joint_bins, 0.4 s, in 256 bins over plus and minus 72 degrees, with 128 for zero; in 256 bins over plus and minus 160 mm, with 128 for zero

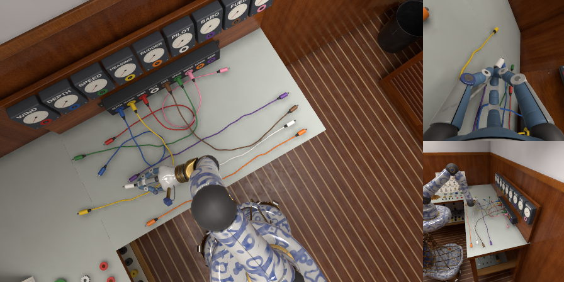R joints -14 47 -13 121 -72 -71 75, 504 234 918, 28 87 -41, 88 -6 47, 0, tips 0 -7 148, 4 3 147, -7 6 149. Torso joints 562. Base. Camera 342 50 2018, 16 -9 -98, -50 -87 0

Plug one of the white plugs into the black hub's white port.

138 130 131 131 150 120 122 0 128 128 128 128 128 128 128 128 128 128 128 128 128
